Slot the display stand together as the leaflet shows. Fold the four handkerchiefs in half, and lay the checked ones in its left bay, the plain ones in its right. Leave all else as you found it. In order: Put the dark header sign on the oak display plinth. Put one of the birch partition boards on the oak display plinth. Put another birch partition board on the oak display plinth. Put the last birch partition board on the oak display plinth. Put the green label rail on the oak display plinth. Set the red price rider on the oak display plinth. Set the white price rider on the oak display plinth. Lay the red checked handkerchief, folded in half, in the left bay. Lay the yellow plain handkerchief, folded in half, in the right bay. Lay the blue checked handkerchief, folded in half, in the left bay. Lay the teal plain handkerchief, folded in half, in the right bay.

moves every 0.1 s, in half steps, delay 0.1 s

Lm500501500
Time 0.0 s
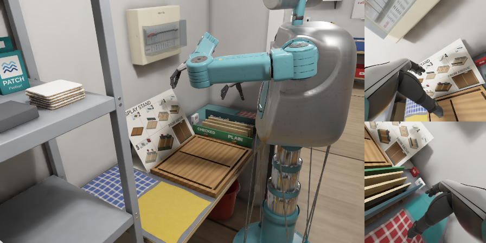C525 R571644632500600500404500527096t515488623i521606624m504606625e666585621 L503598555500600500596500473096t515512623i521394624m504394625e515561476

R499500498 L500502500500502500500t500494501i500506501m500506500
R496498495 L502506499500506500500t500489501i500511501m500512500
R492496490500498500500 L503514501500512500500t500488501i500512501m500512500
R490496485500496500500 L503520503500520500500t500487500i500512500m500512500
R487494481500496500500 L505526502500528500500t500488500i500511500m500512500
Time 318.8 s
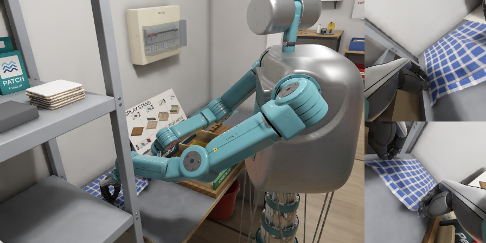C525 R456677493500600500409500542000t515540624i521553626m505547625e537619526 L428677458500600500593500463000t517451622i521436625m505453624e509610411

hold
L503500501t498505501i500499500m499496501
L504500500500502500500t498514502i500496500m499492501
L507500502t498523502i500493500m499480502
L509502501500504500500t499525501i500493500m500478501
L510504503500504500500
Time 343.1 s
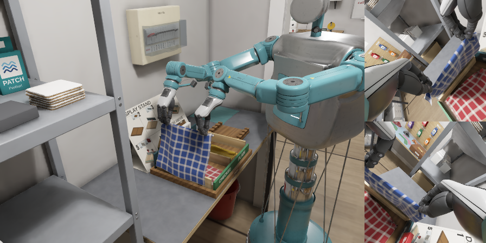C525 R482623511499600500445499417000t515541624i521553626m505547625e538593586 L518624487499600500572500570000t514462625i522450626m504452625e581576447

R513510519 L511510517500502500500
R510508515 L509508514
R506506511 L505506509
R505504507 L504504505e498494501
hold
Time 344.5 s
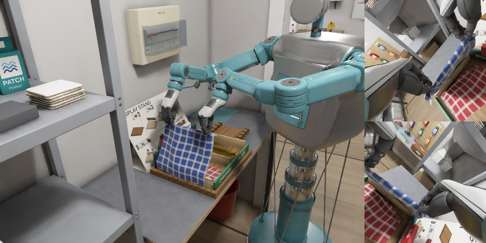C525 R485625515500600500445500417000t515541624i521553626m505547625e539595591 L521626491500600500572500569000t514462625i522450626m504452625e581576448

R507502512 L509504512
R510504515 L512504515500502500500
R511504519 L513504517
R510506520 L513506517
R511508519 L511506517
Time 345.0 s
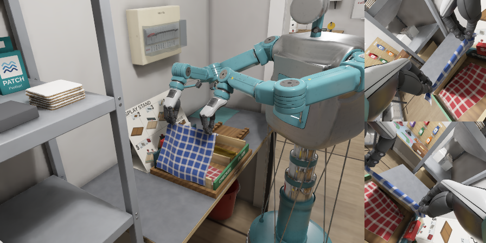C525 R487626519500600501445500417000t515541624i521553626m505547625e540597596 L523627495500600501573499569000t514462625i522450626m504452625e581577450

R511508519 L511508517
R511508517 L513508517
R508506516 L513508517500502500500
R508506516 L512506515
R507508512 L509506512
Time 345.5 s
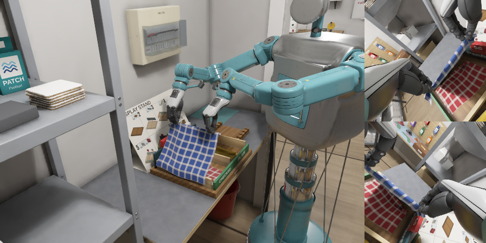C525 R490628523500600501445500417000t515541624i521553626m505547625e542599601 L526629499500600501573499568000t514462625i522450626m504452625e580579452

R506506511 L507506508500502500500
R503504507 L504504505
R501502504 L503502503
hold
hold
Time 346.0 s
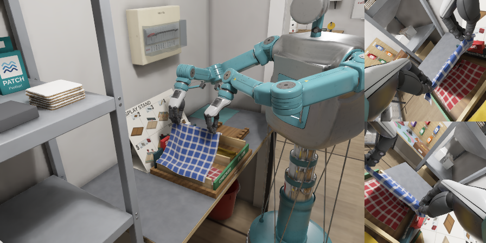C525 R491629525500600500445500417000t515541624i521553626m505547625e543599603 L527630501500600501574500567000t514462625i522450626m504452625e580579453

hold
hold
hold
hold
hold
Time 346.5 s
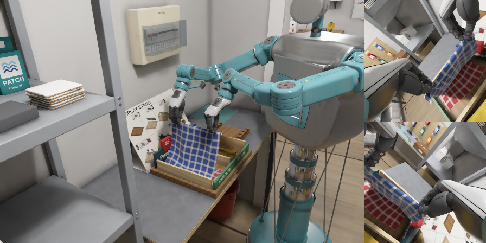C525 R491629525500600501445500417000t515541624i521553626m505547625e543599603 L527630501500600501574500567000t514462625i522450626m504452625e580579453

hold
hold
hold
hold
hold
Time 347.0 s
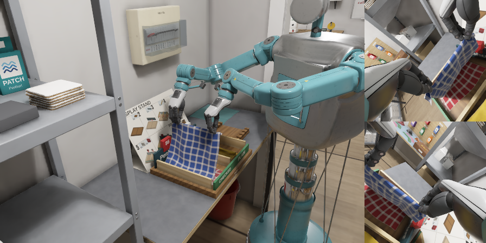C525 R491629525500600501445500417000t515541624i521553626m505547625e543599603 L527630501500600501574500567000t514462625i522450626m504452625e580579453

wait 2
R499502503 L500502500497500499500
R501506504 L503506501
R502510506498500501500 L503510503
R503514507 L504514505
R503520509 L507520508
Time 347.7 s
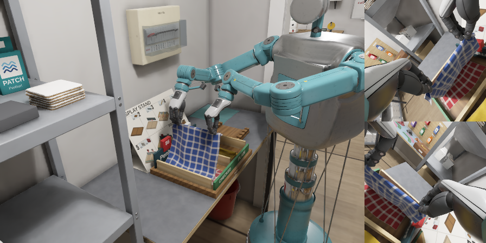C525 R492631526500600500445500417000t515541624i521553626m505547625e544600604 L528631502500600499574500567000t514462625i522450626m504452625e580580454

R505524513 L509524512
R507528514 L509528514
R508530516 L511530513
R508532516 L511532513
R508532516 L511530513e502512510
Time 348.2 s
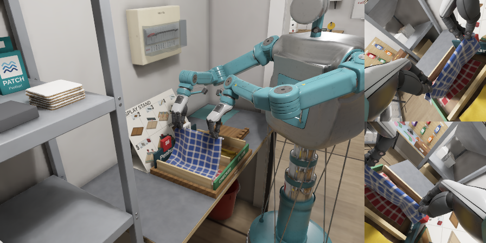C525 R494639530500600500445500417000t516541624i521553626m505547625e547603608 L530639506500600499574500567000t514462625i522450626m504452625e580585457

R508530516 L513530517500502500500e502510510
R509530518 L513530517
R506530517 L510532515e507528512
R503532514 L509534512e511538511
R497534503 L503534503e511532507
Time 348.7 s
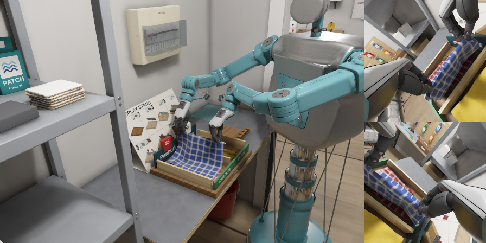C525 R497647534500600500445500417000t516541624i521553626m505547625e551606612 L533647510500600500574500567000t514462625i522450626m504452625e582591460

R490532495 L496532495
R484524485 L489524483
R479518478 L484518474e508516486
R478512474 L483516470500498500500e512522485
R478512474 L483516470e510516486
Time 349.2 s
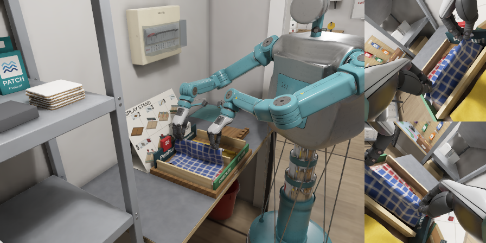C525 R493653530500600500445500417000t516541624i521553626m505547625e550608606 L530653506500600500574500567000t514462625i522449626m504452625e584596459

R478514474 L483516472
R478518476 L484520474500498500500
R481522477 L486524475500496500500
R482524479 L486526475500496500500
R482524481 L487526477500496500500
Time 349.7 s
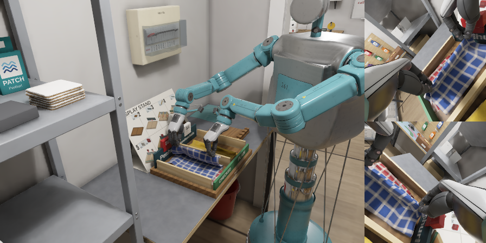C525 R488658523500600500445500417000t516541624i521553626m505547625e548609597 L526658499500600500572500569000t514461625i522449626m504452625e585598457

R482526481 L488528479500496500500
R485528482 L488530479499496498500
R486530484 L489530481498496501500
R486528486 L491530482498496501500e512524508
R489526489 L494528485500496500500
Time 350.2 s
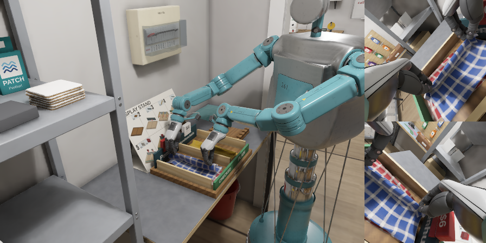C525 R485666518500600500445500417000t516541624i521553626m505547625e547610589 L522666495500600499570500572000t514461625i522449626m504452625e587601459

R493522492 L495524487
R492518495 L497520491
R494512496 L498514494
R495506498 L500508496
R496502500500500500500 L500504496
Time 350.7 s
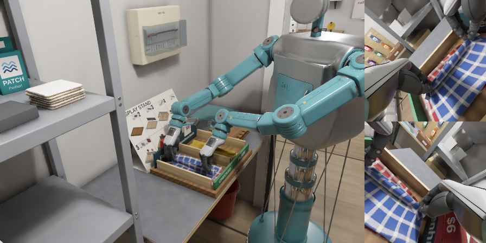C525 R484670517500600500445500417000t516541624i521553626m505547625e548610585 L521670493500600500569500572000t514461625i522449626m504452625e588604460

hold
R498500501 L501502497
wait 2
R496498501 L501500497499498498500
R496496501501500502500 L500498496
R496492500 L500494496
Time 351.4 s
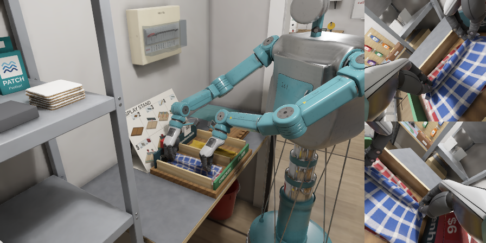C525 R484670516500600500445500417000t516541624i521553626m505547625e548610585 L521670493500600500568500573000t514461625i522449626m504452625e588603460

R495488498 L500492494
R493486494 L497490491
R491486493 L496488489
R491486493 L495488487500498500500
R490486491 L494488485500496500500
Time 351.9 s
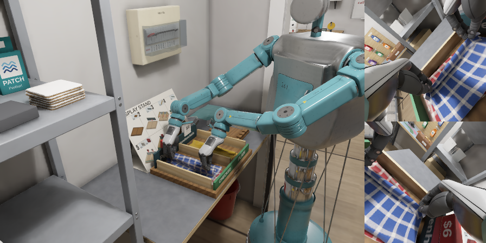C525 R482667515500600500445500417000t516541624i521553626m505547625e547609583 L520667492500600500568500573000t514461625i522449626m504452625e587602459

R490490491 L494490485500496500500
R491492493 L495494487500496500500
R493496494 L496496489
R495496498 L497498493499498498500
R496498500
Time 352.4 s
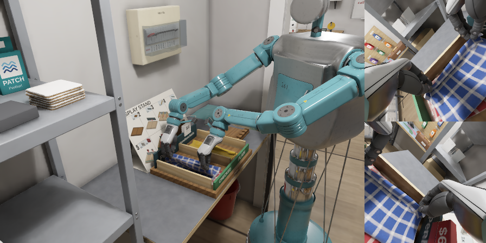C525 R481665513500600500445500417000t516541624i521553626m505547625e546607581 L518665489500600500566500575000t514461625i522449626m504452625e587601458

hold
hold
hold
R499496503 L503498497498500501500
R500494504 L504496499
R501490508 L505492502
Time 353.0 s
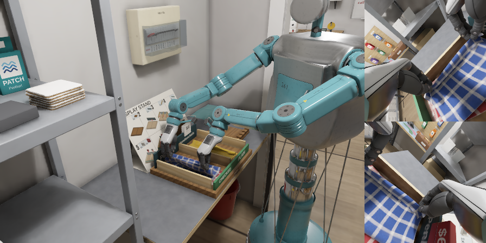C525 R481664513500600500445500417000t516541624i521553626m505547625e546607581 L519664489500600500566500575000t514461625i522449626m504452625e587601458

R503486514 L507488508
R506484517500502500500 L511486511500502500500
R509484518 L513486512
R510486520 L514486514500502500500
R510488522 L514488516
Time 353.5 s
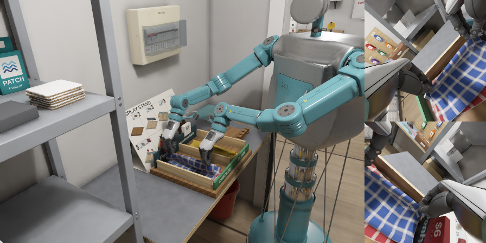C525 R484661517500600500444500417000t516541624i521553626m505547625e546608588 L521661493500600500567500574000t514461625i522449626m504452625e587601457

R510490522 L513492517499504498500
R511492524 L515494518
R511494524 L516494520500504500500
R511494524 L516496520
R511496524 L515498518497502499500
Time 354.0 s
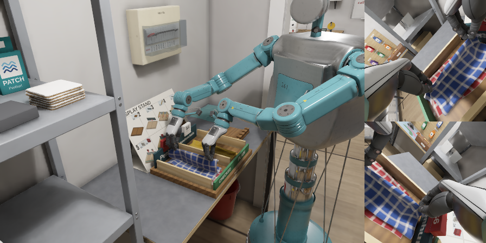C525 R487659522500600500444500417000t516541624i521553626m505547625e548609596 L525659498499600500569500572000t514461625i522449626m504452625e587601458

R510500522e503498526 L514502516497502499500
R506510515e502498516 L511512511
R500520506 L505522502
R495524498 L500524494
R490522491 L495522487e501500497
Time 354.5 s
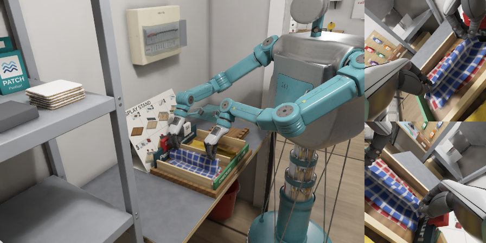C525 R489662524500600500444500417000t516541624i521553626m505547625e549610598 L526662501500600499570501572000t514461625i522449626m504452625e587603461

R487518488 L491520482500498500500
R486516486 L491518482500496500500
R487516488 L492518484
R487514488501500502500 L493518486499498498500
R490512491 L494516485499498498500
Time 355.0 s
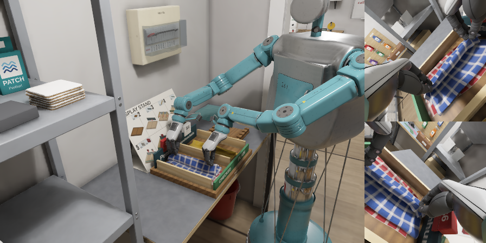C525 R486667521500600500444500417000t516541624i521553626m505547625e548610592 L524667497500600499568501573000t514461625i522449626m504452625e588603461

R491510493 L496512489500498500500
R492506496 L499508492
R495504498 L500506494
hold
hold
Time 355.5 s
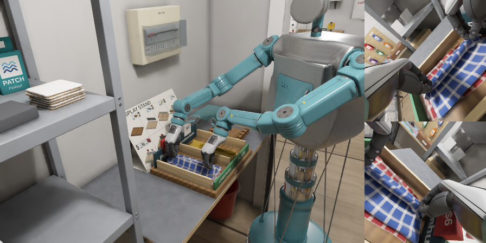C525 R485668519500600500444500417000t516541624i521553626m505547625e548610590 L523668496500600500567501574000t514461625i522449626m504452625e588604461

hold
R496496501 L501498497
R496490501 L501492497501500497500
R497482503 L501484497
R499476503 L503478497
R500468504500500500500 L504470499500502500500
R500464506 L503466501
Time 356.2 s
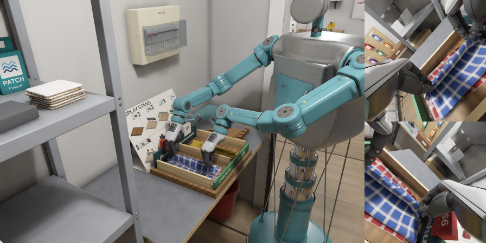C525 R486664519500600500444500417000t516541624i521553626m505547625e547609591 L523665496500600500568500574000t514461625i522449626m504452625e587602459

R501464508 L503466503499502498500
R503464509 L506466504499504498500
R505466513 L509466507e492484490
R507466514 L511468511500502500500e491484493
R509468518 L512472515500504500500
